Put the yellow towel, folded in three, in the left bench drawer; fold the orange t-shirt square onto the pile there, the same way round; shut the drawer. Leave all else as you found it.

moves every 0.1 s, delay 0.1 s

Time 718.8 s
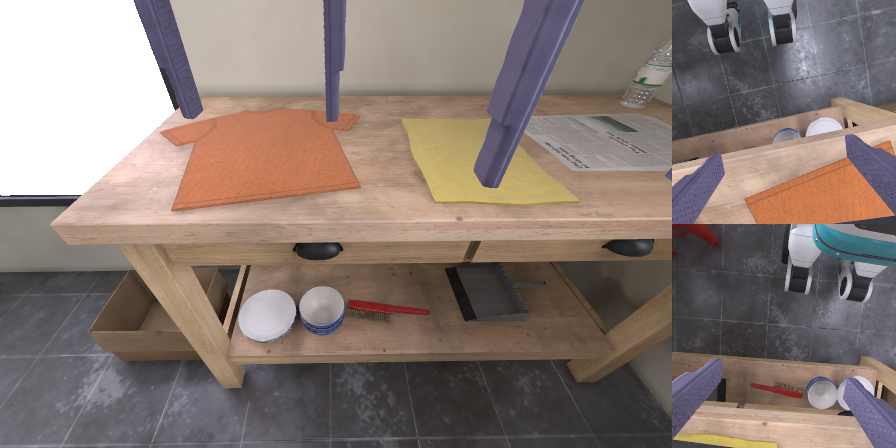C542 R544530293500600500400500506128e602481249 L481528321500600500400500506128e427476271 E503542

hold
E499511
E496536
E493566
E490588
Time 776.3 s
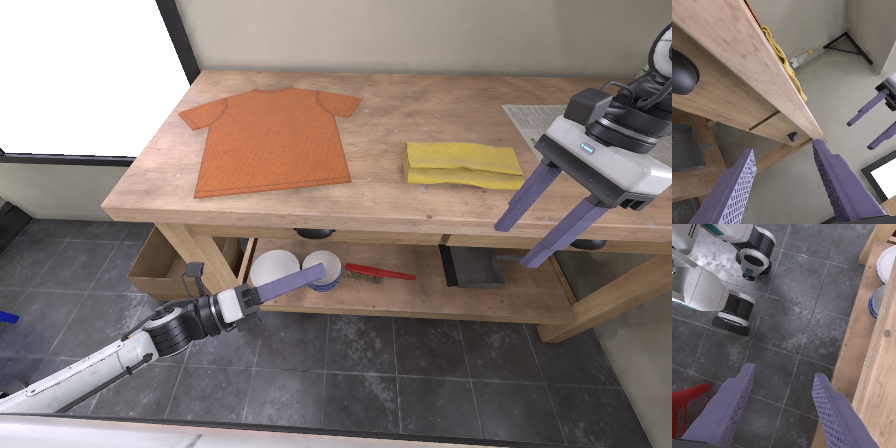C552 R567592310477596484488514598061e625517259 L493621316590501543518408464061e386592235 E503552

L493508509497493492500
L494508510497493492500
L495508510496493492500
L495508509496493492500
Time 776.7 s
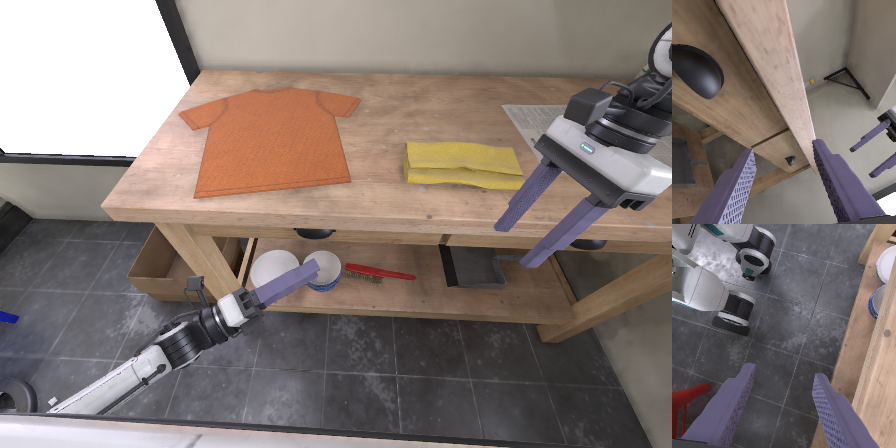C552 R567592310477596484488514598061e625517259 L490625320584492553510405471061e393598229 E503552

L495507510497493493500
L496507509497493493500
L496507509496493493500
L496507509496494493500
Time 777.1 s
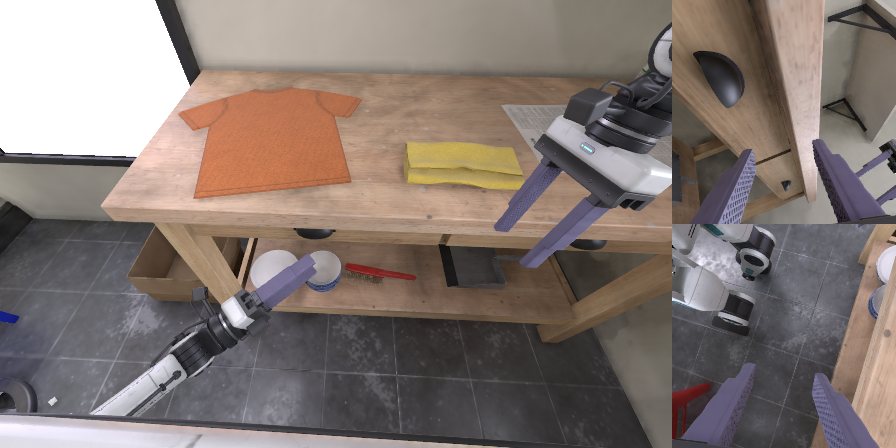C552 R567592310477596484488514598061e625517259 L488628323578487561502403476061e400603225 E503552

L496507510497494493500
L496506509497494493500
L497506508497494494500
L497506508497495495500
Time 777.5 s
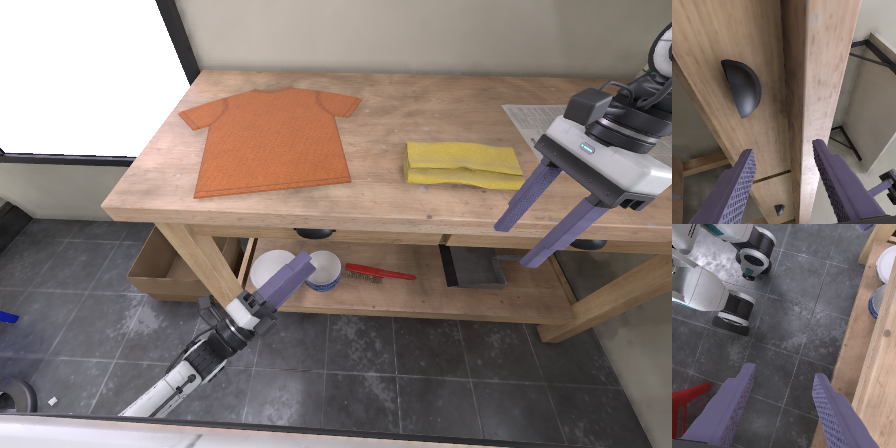C552 R567592310477596484488514598061e625517259 L486631328569481570492402482061e407607224 E503552

L497506507498495495500
L498503505
L500501501499499499500
L500500500
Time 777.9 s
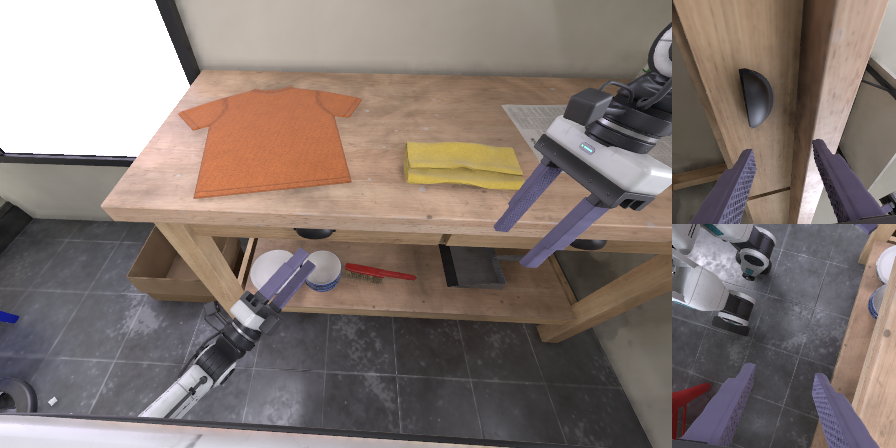C552 R567592310477596484488514598061e625517259 L485634331563479574487402484061e413609223 E503552

hold
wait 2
L500500501
hold
hold
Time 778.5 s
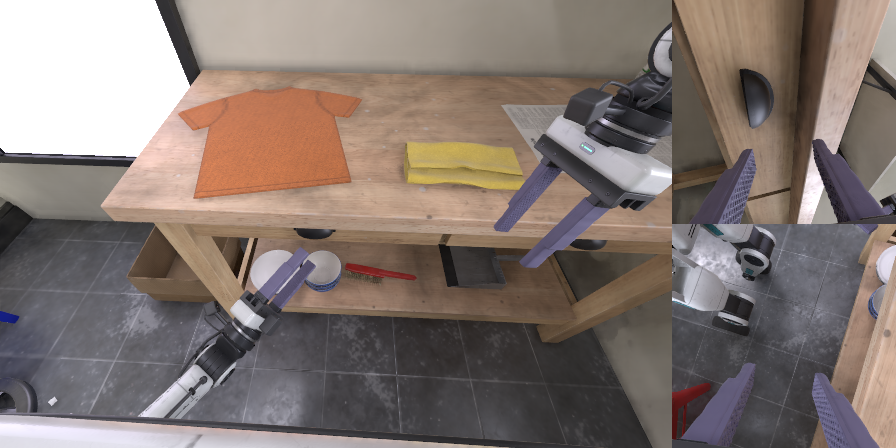C552 R567592310477596484488514598061e625517259 L485634331563479575487402484061e413609223 E503552

hold
L502501505
L504502510500500500496
L505503514
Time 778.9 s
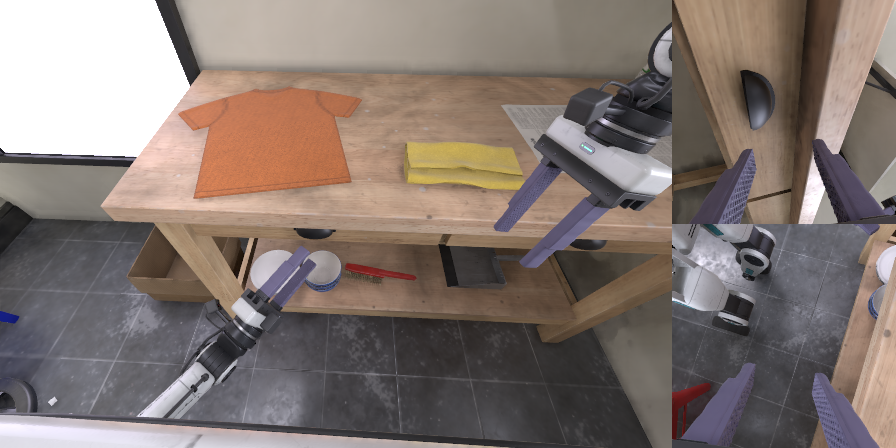C552 R567592310477596484488514598061e625517259 L485634332563479575487402484061e413609224 E503552

L505504515500500500493
L505504516
L505503517
L504502518
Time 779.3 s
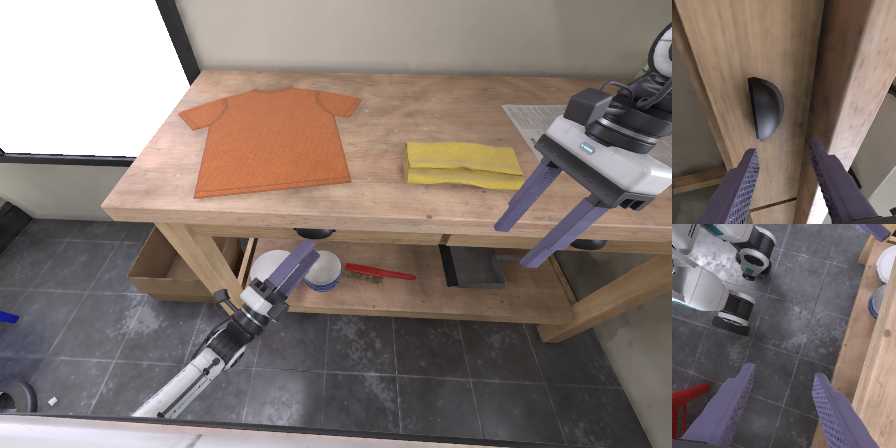C552 R567592310478596484488514598061e625517259 L488636339563479575486402484054e417610230 E503552

L503501518
L501501516
L501500515
L501500513
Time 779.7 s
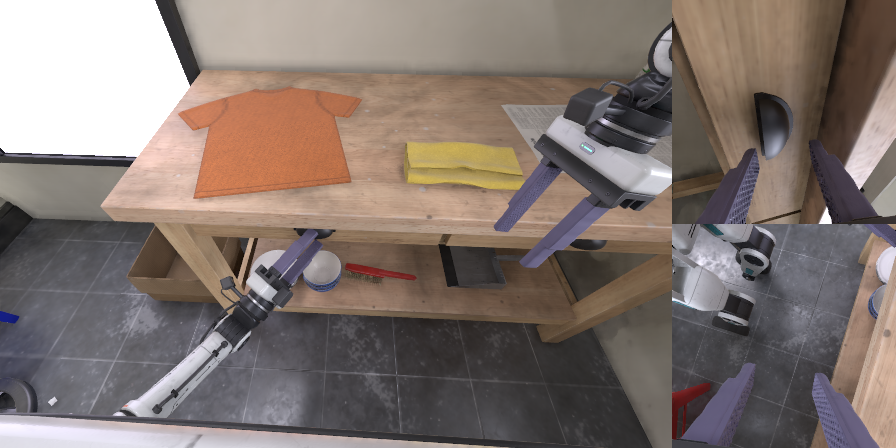C552 R567592310478596484488514598061e625517259 L489636347563479575486402484054e419611237 E503552

L500500510
L500500505
L500500501
hold
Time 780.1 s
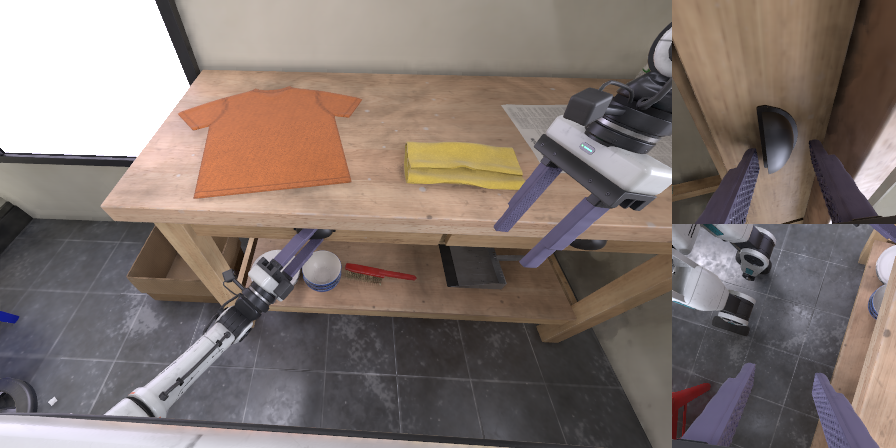C552 R567592310477596484488514598061e625517259 L489636350563479575487402484054e421610241 E503552

hold
L499502501500500500491
L498504502500500500460
L499503501500500500460
L500500500500500500460
L500500500
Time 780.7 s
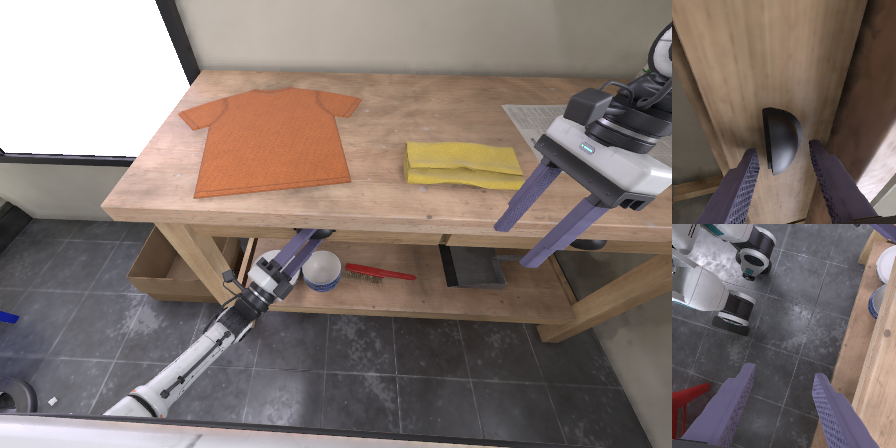C552 R567592310477596484488514598061e625517259 L488637351563479575487402484054e421610242 E503552

L500502500500500501460
L500504500499500500500
hold
hold
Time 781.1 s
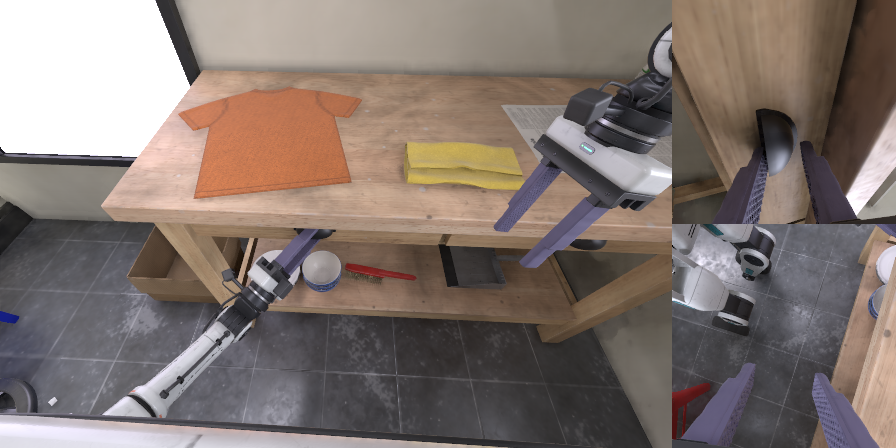C552 R567592310477596484488514598061e625517259 L488636351563479575488402482035e421610242 E503552

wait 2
L500504496
L500504491
L499504485
L499504480
